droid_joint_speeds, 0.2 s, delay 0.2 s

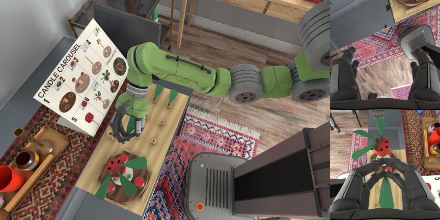R joints -4 -18 80 50 77 -116 66, 537 -8 274, 19 64 -75, 97 -25 3, 0, tips 18 -6 144, 18 5 144, -18 9 146, -18 -7 146. L joints 17 -34 82 67 119 150 155, 418 298 201, 3 -1 -100, -60 -80 -1, 126, tips 18 74 147, 18 -74 147, -18 -74 147, -18 74 147. Torso joints 753. Base. Camera 405 187 894, 3 -44 -90, -99 -13 4

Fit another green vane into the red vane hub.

[-0.31, 0.29, -0.04, -0.18, -0.19, 0.12, 0.22, 1.00, 0.000, 0.012, -0.007, 0.000, -0.016, -0.008, 0.000, -0.018, -0.011, 0.000, 0.017, -0.009, 0.00, 0.00, 0.00, 0.00, 0.00, 0.00, 0.00, 0.00, 0.000, 0.000, 0.000, 0.000, 0.000, 0.000, 0.000, 0.000, 0.000, 0.000, 0.000, 0.000, 0.000, 0.000, 0.000, 0.00]
